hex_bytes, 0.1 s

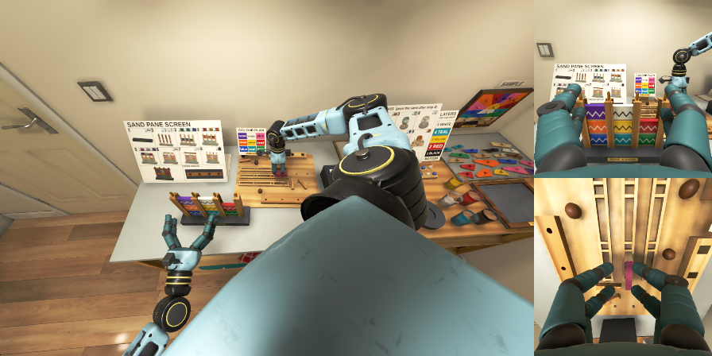R 54 669 513, 7 100 0, 1 0 100, 23, tips 18 -20 131, 19 20 131, -19 19 131, -19 -20 131. L -224 512 196, 1 -8 100, 100 0 -1, 110, tips 19 63 131, 19 -63 131, -19 -63 131, -19 63 131. Base. Head -49 55. Camera 760, 0 82 57, 100 0 0

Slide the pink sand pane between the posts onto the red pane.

7E5811818800800800CAA80080080080080080080080080080080080080080080080080080004D800800800800800800800800800800800800800800800800800
